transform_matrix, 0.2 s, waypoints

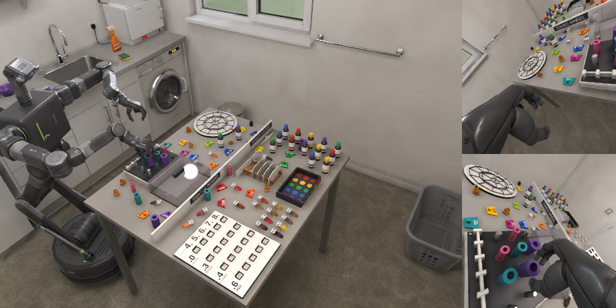R 571 52 134, 2 3 -100, 93 38 3, 35, tips 15 22 124, 24 74 126, 6 70 125, -10 43 56, -22 41 51. L 381 334 155, 0 0 -100, -88 -48 0, 44, tips 15 -18 124, 24 -76 125, 6 -77 125, -10 -40 66, -21 -39 59. Base. Camera 1436 -1224 1313, -23 74 -63, 96 26 -6
right matrix: -0.377 0.926 0.017 0.571 0.926 0.377 0.026 0.052 0.018 0.025 -1.000 0.134; gripper: 0.035; thumb: 0.015 0.022 0.124; index: 0.024 0.074 0.126; middle: 0.006 0.070 0.125; ring: -0.010 0.043 0.056; little: -0.022 0.041 0.051
left matrix: 0.481 -0.876 0.002 0.381 -0.876 -0.481 -0.004 0.334 0.005 0.000 -1.000 0.155; gripper: 0.044; thumb: 0.015 -0.018 0.124; index: 0.024 -0.076 0.125; middle: 0.006 -0.077 0.125; ring: -0.010 -0.040 0.066; little: -0.021 -0.039 0.059
base: 0.000 0.000 0.000

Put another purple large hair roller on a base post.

right matrix: -0.228 0.974 0.012 0.553 0.974 0.228 0.012 0.018 0.009 0.014 -1.000 0.152; gripper: 0.045; thumb: 0.015 0.016 0.124; index: 0.023 0.078 0.125; middle: 0.006 0.076 0.125; ring: -0.010 0.042 0.061; little: -0.022 0.040 0.055
left matrix: 0.482 -0.876 0.002 0.381 -0.876 -0.482 -0.003 0.333 0.004 -0.001 -1.000 0.155; middle: 0.006 -0.076 0.125
